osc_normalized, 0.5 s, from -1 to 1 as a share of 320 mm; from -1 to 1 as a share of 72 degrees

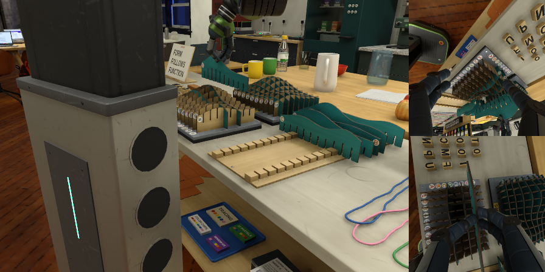R 554 271 224, 29 28 -92, 90 -40 16, 0, tips 0 -7 144, 12 8 146, -12 8 146. L 338 485 209, 30 -31 -90, 93 31 20, 94, tips 0 56 146, 12 -55 147, -12 -55 146. Base. Camera -376 -434 381, 72 60 -36, 64 -77 -1

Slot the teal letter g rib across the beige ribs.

[0.000, 0.000, -0.016, 0.000, 0.000, 0.000, 1.00, 0.000, 0.000, 0.000, 0.000, 0.000, 0.000, 0.000, 0.000, 0.000, 0.000, 0.000, 0.000, 0.000, 0.000, 0.000, -0.50, 0.000, 0.000, 0.000, 0.000, 0.000, 0.000, 0.000, 0.000, 0.000, 0.000, 0.000, 0.000]
